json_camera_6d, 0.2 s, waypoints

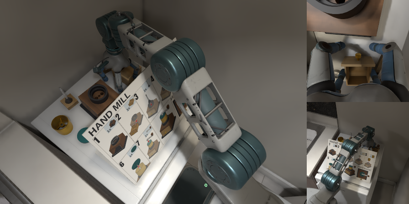R -148 -108 806, -6 50 86, -15 -86 49, 110, tips 0 -60 158, 56 0 158, 0 69 158, -67 0 158. Base. Camera 696, 5 -49 -87
{"arm": {"position": [-0.148, -0.108, 0.806], "rotation": [-0.986, 0.104, -0.129, -0.154, -0.859, 0.488], "gripper": 0.110, "thumb": [0.000, -0.060, 0.158], "index": [0.056, 0.000, 0.158], "middle": [0.000, 0.069, 0.158], "ring": [-0.067, 0.000, 0.158]}, "base": [0.000, 0.000, 0.000]}

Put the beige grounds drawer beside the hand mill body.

{"arm": {"position": [-0.147, -0.111, 0.801], "rotation": [-0.986, 0.103, -0.130, -0.154, -0.859, 0.488], "gripper": 0.095, "thumb": [0.000, -0.062, 0.157], "index": [0.062, 0.000, 0.157], "middle": [0.000, 0.062, 0.157], "ring": [-0.061, 0.000, 0.157]}, "base": [0.000, 0.000, 0.000]}
